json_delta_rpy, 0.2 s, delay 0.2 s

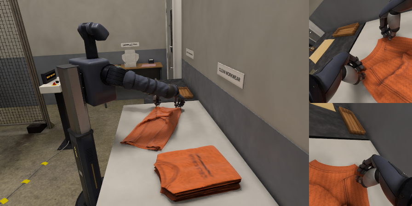R 692 -132 866, -1 14 -99, 100 4 0, 12, tips 15 34 124, 21 60 125, 4 60 125, -12 61 122, -27 63 109. L 601 20 869, 1 -14 -99, -100 -7 0, 12, tips 15 -33 124, 21 -60 125, 4 -60 125, -12 -61 122, -28 -63 109. Base. Camera -505 -1146 1499, 63 69 -36, 72 -69 -5

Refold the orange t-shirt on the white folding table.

{"right": {"position": {"x": -2.4, "y": -1.7, "z": -2.6}}, "left": {"position": {"x": -2.3, "y": -1.3, "z": -3.4}}}
